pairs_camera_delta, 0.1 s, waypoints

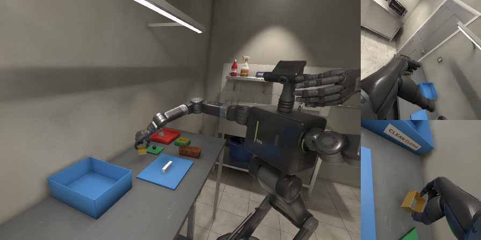R -245 175 1143, -17 80 57, -92 8 -39, 29, tips 15 16 124, 15 74 125, 6 44 64, -10 42 56, -22 41 51. L 322 -99 486, -85 -3 53, 50 -37 78, 96, tips 15 12 123, 21 -106 124, 4 -106 125, -13 -107 122, -28 -104 102. Base. Camera 618, 4 -95 -30

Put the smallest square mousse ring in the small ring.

R: position x=+48 y=-18 z=+44 rotation rx=-0.3 ry=+8.4 rz=+2.4 grip=-14 thumb thumb_x=+1 thumb_y=+15 thumb_z=-2 index index_x=+1 index_y=-13 index_z=-2 middle middle_x=+0 middle_y=+0 middle_z=+0 ring ring_x=+0 ring_y=+0 ring_z=+0 little little_x=+0 little_y=+0 little_z=+0 | L: position x=-1 y=+1 z=-1 rotation rx=+0.0 ry=-0.1 rz=-0.1 | base forward=+0 left=+0 turn_left=+0.0
